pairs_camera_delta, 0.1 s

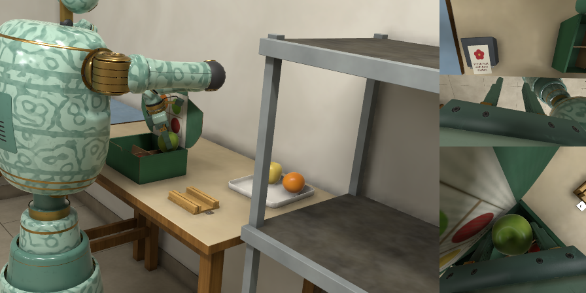R -183 -18 1851, 26 88 40, 16 37 -91, 72. L -514 -229 1998, -7 95 31, 47 30 -83, 41. Base. Camera 1472, 8 -95 -30

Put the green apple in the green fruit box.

R: position x=-3 y=+30 z=+9 rotation rx=+0.1 ry=-0.1 rz=+0.0 grip=-6 | L: position x=+0 y=+0 z=+0 | base forward=+0 left=+0 turn_left=+0.0
